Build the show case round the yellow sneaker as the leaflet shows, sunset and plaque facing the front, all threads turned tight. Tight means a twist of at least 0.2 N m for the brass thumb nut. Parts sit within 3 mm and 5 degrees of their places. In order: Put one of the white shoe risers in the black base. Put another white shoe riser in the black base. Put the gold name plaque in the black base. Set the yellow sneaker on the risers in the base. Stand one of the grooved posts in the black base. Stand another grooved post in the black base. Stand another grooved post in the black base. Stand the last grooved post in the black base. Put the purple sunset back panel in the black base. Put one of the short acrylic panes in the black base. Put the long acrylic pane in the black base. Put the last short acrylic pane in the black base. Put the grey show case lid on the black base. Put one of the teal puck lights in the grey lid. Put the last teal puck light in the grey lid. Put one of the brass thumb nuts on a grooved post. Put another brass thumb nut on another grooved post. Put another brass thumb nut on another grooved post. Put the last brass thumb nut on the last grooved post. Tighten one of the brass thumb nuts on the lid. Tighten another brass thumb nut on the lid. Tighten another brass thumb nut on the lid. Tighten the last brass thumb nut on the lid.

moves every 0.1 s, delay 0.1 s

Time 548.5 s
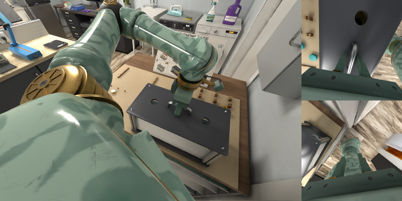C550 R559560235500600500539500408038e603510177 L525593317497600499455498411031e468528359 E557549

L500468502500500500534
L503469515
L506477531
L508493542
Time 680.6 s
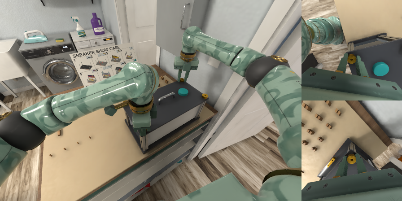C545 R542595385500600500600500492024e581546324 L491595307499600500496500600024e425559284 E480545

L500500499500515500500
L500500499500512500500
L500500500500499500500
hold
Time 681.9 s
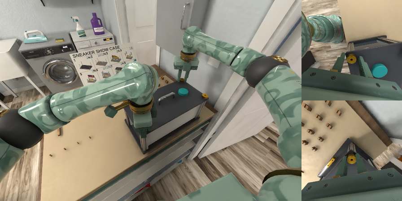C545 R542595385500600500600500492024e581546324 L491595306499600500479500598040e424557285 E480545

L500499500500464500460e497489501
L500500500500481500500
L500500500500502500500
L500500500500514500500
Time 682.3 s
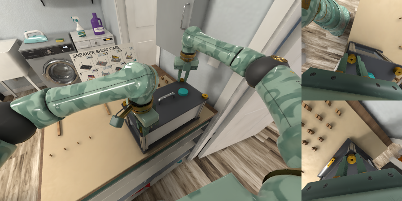C545 R542596385500600500600500492024e581546324 L491595306499600499442500582024e423552285 E480545

L500500500500517500500
L500500500500497500500
L500500500500490500500
hold
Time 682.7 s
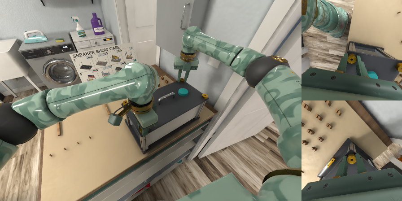C545 R542596385500600500600500492024e581546324 L491595306499600499448500585024e423553285 E480545

hold
hold
R500500500500500500516 L500500500500499500516
hold
hold
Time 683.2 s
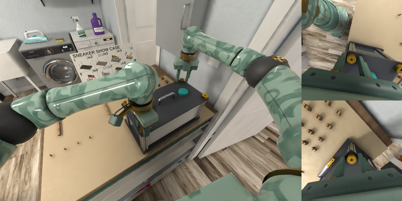C545 R542596385500600500600500492040e581546324 L491595306499600499447500584040e423552285 E480545

hold
R500498499 L500498499
R500493499 L500494499
R500487499 L499488499
R501477496 L497479498
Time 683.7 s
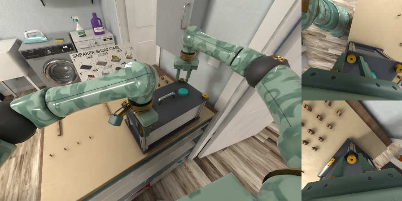C545 R542594385500600500600500492040e581544324 L491594306499600499446500584040e423550285 E480545

R504470490 L492471496
R509467477 L480469492
R514469466 L467472488
R517475458 L459478485
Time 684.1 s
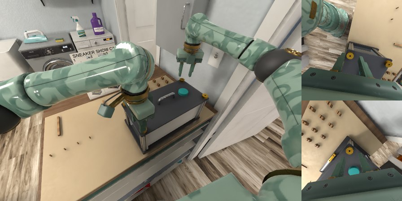C545 R543583380500600501600500492040e586540322 L486583305499600500446500584040e418542284 E480545

R518480455 L456484484
R519485453 L455489483e458495478
R519486453 L455491483e461497476
R519487453 L459492485
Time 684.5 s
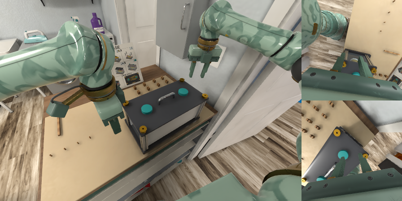C545 R552573359500600502600500492040e606535309 L465575297499600500446500584040e397537274 E480545

R519487453 L464493487
R517489457 L471495489
R515490463 L478496492
R513492470 L485497495
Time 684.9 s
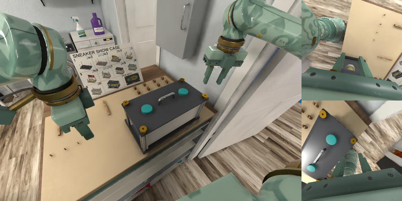C545 R559568343500600502600500492040e615534300 L452573293499600500446500584040e388536267 E480545

R509494477 L491498497
R506496484
R504497491 L499500499
R502499496499500499500
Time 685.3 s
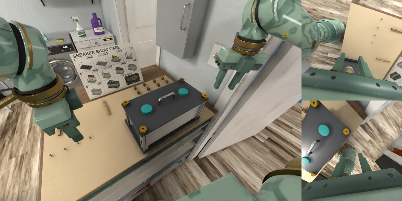C545 R563565332500600501600500492040e620535293 L448572291499600499446500584040e384535264 E480545

hold
hold
hold
hold
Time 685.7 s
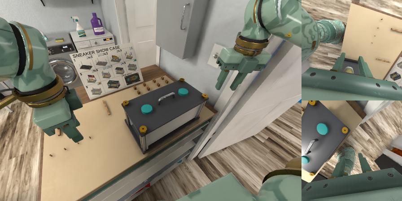C545 R563565331501600500600499492040e620534293 L448572291499600499446500584040e384535263 E480545

hold
hold
hold
R500499499
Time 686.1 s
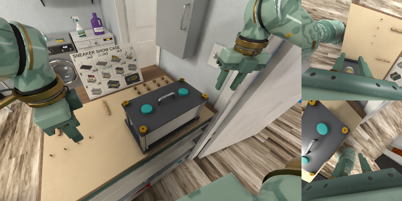C545 R563565331501600500600499492040e620534293 L448572291499600499446500584040e384535263 E480545

hold
hold
hold
hold
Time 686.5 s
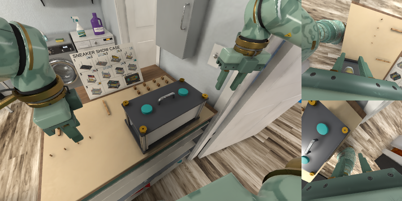C545 R563565331501600500600499492040e620534293 L448572291499600499446500584040e384535263 E480545

done
